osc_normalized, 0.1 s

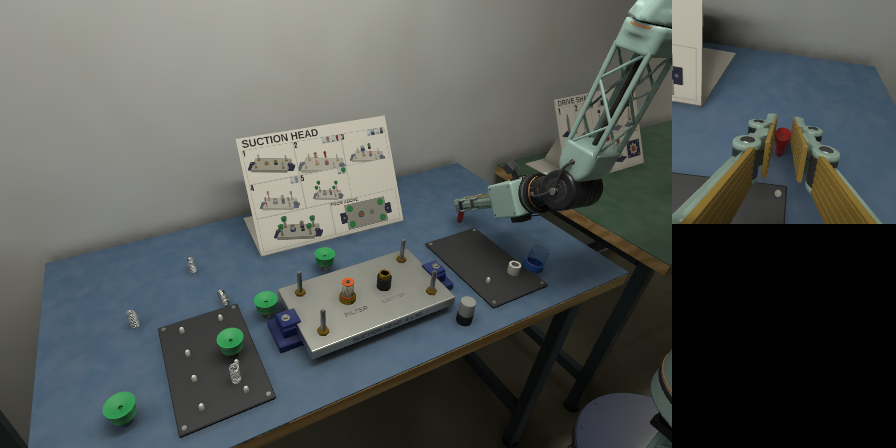R 355 -633 68, -3 -82 -57, -100 4 0, 19. Base. Camera 1161 93 707, -39 -72 -57, -88 47 1

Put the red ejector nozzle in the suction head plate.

[0.005, -0.004, 0.069, 0.000, 0.000, 0.000, 0.88, 0.000, 0.000, 0.000]
